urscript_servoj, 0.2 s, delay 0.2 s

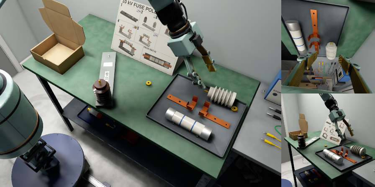R joints 43 46 102 -84 23 127, 628 -731 166, 7 -59 -81, 100 -1 9, 99. Torso joints 231. Base. Camera -73 -871 918, 49 35 -80, 55 -83 -3
servoj([0.7472, 0.8068, 1.7843, -1.4639, 0.3987, 2.2137])
rq_move(112)
set_torso([0.231])
set_base([0.000, 0.000, 0.0000])

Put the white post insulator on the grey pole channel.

servoj([0.7444, 0.8909, 1.7159, -1.7458, 0.4614, 2.3217])
set_base([0.000, 0.000, 0.0001])
